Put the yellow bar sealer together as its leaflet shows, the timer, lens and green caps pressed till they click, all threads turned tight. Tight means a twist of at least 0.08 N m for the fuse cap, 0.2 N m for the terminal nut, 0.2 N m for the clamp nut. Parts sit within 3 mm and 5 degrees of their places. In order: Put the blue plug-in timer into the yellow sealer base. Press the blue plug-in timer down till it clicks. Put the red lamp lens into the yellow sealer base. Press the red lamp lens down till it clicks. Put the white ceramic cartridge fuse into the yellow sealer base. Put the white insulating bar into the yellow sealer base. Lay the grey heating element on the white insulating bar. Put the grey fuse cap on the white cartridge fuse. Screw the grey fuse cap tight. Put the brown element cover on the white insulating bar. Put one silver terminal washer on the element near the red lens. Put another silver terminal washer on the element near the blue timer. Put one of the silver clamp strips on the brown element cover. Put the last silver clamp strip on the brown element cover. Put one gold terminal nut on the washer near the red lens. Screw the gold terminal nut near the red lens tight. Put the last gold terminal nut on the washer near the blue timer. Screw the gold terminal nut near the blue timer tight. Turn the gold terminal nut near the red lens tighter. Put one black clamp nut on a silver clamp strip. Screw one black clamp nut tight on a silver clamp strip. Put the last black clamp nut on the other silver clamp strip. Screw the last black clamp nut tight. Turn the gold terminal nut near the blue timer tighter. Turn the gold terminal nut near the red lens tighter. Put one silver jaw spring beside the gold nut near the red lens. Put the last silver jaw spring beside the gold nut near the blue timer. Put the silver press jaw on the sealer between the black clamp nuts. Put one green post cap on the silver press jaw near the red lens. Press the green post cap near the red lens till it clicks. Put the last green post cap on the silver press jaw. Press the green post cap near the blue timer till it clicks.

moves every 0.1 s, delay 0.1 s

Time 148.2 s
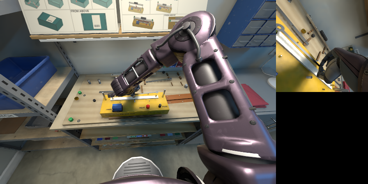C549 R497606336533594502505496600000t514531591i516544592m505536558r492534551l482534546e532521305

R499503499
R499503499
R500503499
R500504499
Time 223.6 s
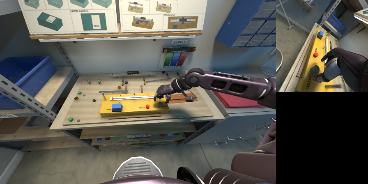C549 R532601320500600500404500527046t512503606i514578606m504545588r491533576l483530563e606546275

Ri504511498m499542517r499552527l493552526
Rm500525503r500538506l495545507
Rm501511499r501516498l498524495
Rr500507498l500511495
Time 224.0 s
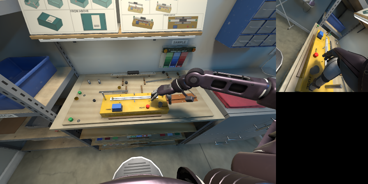C549 R532601320500600500404500527081t513490603i517589604m503588606r490587603l476583589e606546275

R502498501500502500500t500511501i500489501m500489499r500490499l501489503
R506493504500506500500
R513487507500511500500t499515501i500487501m500488500r500488500l500492503
R519481511500515500500t499512500i500489500m500488500r500488500l500492501
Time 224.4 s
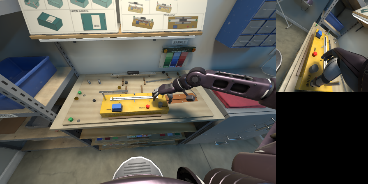C549 R535599322499600500406499534064t513501605i517578605m503577605r490577602l477573591e607546272

R523481513500518500500t500512500i500489500m500488500r500488500
R524483515500519499500t500510500i500490500m500489500r500490500
R524488515500520499500t500504500i500496500m500495500l500496500
R524493515500519500500t500503500i500496500m500497500l500498500
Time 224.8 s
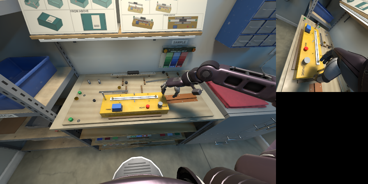C549 R545592327500600500418500557040t513513605i517566606m503565605r490565602l477567592e610545267

R525500515500519500500m500499500
R525506515500520500500t501508499i500494499m500497500
R524513515500520499500t500503499i500497499m500499500
R524518515501520499500t499500500i500501500
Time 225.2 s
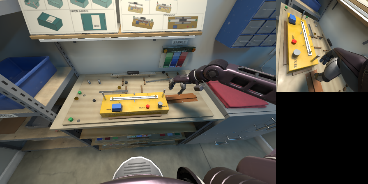C549 R555594333499600500436500577032t513518604i517561605m503563605r490565602l477566592e611546264

R524522515501519499500t500497500m500501500
R525523515500519500500e500503499
R525523515500520500500t500499500e501502499
R525523515500520500500e500503501
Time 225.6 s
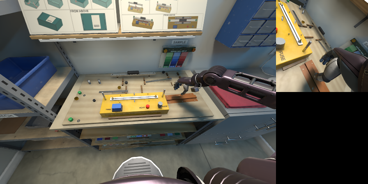C549 R565603339500600500458500591036t513515604i517564605m503563605r490565602l477566592e611548263

R524523514500520499500
R524522514500519499500
R521520513501517499500
R517516511501513500500
